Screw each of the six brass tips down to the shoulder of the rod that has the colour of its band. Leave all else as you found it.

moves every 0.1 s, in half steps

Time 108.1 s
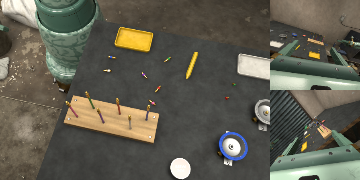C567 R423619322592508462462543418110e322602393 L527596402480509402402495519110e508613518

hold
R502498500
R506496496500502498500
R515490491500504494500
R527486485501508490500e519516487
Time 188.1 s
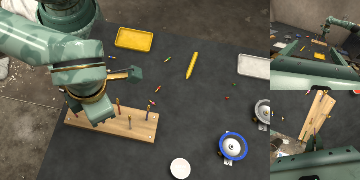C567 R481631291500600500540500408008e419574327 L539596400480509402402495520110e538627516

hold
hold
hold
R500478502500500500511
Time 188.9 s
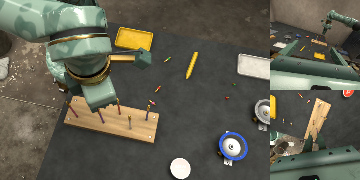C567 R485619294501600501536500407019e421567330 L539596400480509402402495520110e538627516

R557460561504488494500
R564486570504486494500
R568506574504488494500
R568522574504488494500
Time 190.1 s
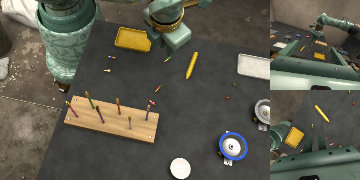C567 R524636336513599511560501420019e445577345 L539596400480509402402495519110e538627516

R532550536502492494500e521534517
R521542521502494494500e515524511
R513532513e508518506
R506516504500498498500
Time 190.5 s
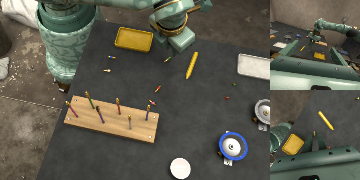C567 R528644341515598513563501422019e449583348 L539596400480509402402495519110e538627516

hold
hold
R498500500
hold
R500508502
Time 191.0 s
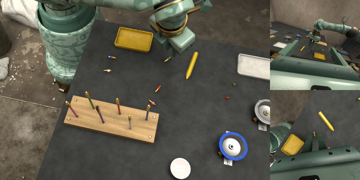C567 R529644341516598513563500423019e449584348 L539596400480509402402495520110e538627516

R500518504500502498500
R498530506
R498538506
R500538506500502500500
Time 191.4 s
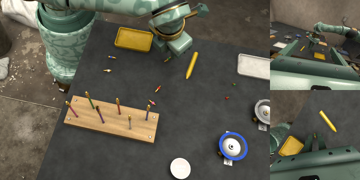C567 R528650342516598513563500422019e449587347 L539596400480509402402495520110e538627516

R500534506
R500528504500502500500
R500522502
R500516502
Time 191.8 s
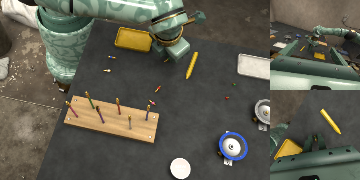C567 R529656342516598513562500421019e449590347 L539596400480509402402495520110e538627516

R500512500
R500506500
hold
hold
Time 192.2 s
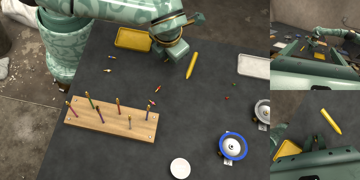C567 R529657343517598513562500421019e449591348 L539596400480509402402495520110e538627516

R500506500500500500495
hold
R500506498498500498496
hold
